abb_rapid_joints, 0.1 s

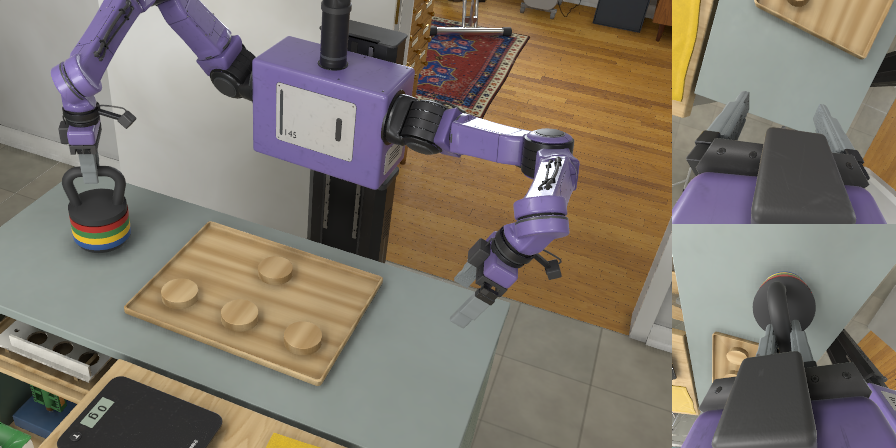R joints 157 25 12 92 -5 -84 93, 522 -305 174, 0 0 -100, -83 -56 0, 22. L joints 136 74 55 73 -16 -118 -35, 504 482 181, 12 -42 -90, -96 -26 0, 94. Torso joints 698. Base. Camera 1479 670 1040, -73 -33 -60, -45 89 6
T_ROB_R: MoveAbsJ [157.3,24.9,12.5,92.0,-4.9,-84.2,93.0], vmax, fine, tool0;
T_ROB_R: g_MoveTo 21.6;
T_ROB_L: MoveAbsJ [135.6,74.0,54.7,72.7,-16.2,-118.0,-35.1], vmax, fine, tool0;
T_ROB_L: g_MoveTo 93.6;
Set_torso [697.6];
Set_base [0.0,0.0,0.0];

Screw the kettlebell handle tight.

T_ROB_R: MoveAbsJ [159.1,16.2,4.9,92.5,4.6,-80.7,119.9], vmax, fine, tool0;
T_ROB_R: g_MoveTo 0.0;
T_ROB_L: MoveAbsJ [135.8,74.2,54.7,72.7,-16.2,-118.3,-35.0], vmax, fine, tool0;
T_ROB_L: g_MoveTo 94.0;
